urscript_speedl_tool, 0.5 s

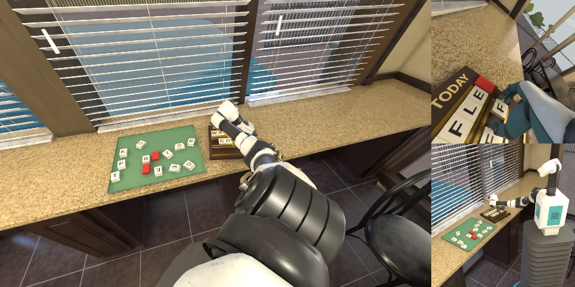R 157 632 649, 0 100 0, 100 0 3, 50, tips 15 15 124, 24 79 125, 6 80 126, -10 41 66, -21 39 60. Base. Head -56 46. Camera 676, 0 72 69, 100 0 0

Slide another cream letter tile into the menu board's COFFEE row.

speedl(in_tool([-0.038, -0.083, -0.029, 0.00, 0.00, -0.36]), a=5)
rq_move(122)
set_thumb([0.000, 0.000, 0.000])
set_index([0.000, 0.000, 0.000])
set_middle([0.000, 0.000, 0.000])
set_ring([0.000, 0.000, 0.000])
set_little([0.000, 0.000, 0.000])
set_base([0.000, 0.000, 0.000])
set_head([0.00, 0.00])
